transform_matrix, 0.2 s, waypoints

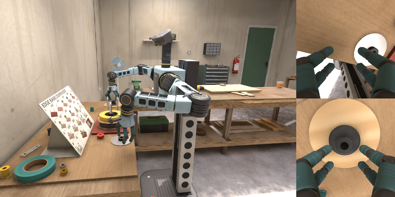R 442 -391 890, 0 0 -100, -93 37 0, 50, tips 19 -33 131, 19 33 131, -19 33 131, -19 -33 131. L 337 389 908, 9 -20 -98, 39 -90 21, 44, tips 18 30 131, 19 -30 131, -19 -30 131, -19 30 131. Base. Camera 336 1197 1322, -13 -96 -26, -99 13 2
right matrix: -0.370 -0.929 -0.002 0.442 -0.929 0.370 0.001 -0.391 0.000 0.003 -1.000 0.890; gripper: 0.050; thumb: 0.019 -0.033 0.131; index: 0.019 0.033 0.131; middle: -0.019 0.033 0.131; ring: -0.019 -0.033 0.131
left matrix: 0.917 0.390 0.087 0.337 0.400 -0.895 -0.196 0.389 0.001 0.215 -0.977 0.908; gripper: 0.044; thumb: 0.018 0.030 0.131; index: 0.019 -0.030 0.131; middle: -0.019 -0.030 0.131; ring: -0.019 0.030 0.131
base: 0.000 0.000 0.000

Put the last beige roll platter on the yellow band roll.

right matrix: -0.369 -0.929 -0.001 0.443 -0.929 0.369 0.001 -0.391 -0.001 0.001 -1.000 0.871; middle: -0.019 0.034 0.131
left matrix: 0.917 0.390 0.087 0.337 0.400 -0.895 -0.196 0.389 0.001 0.214 -0.977 0.908; middle: -0.019 -0.031 0.131
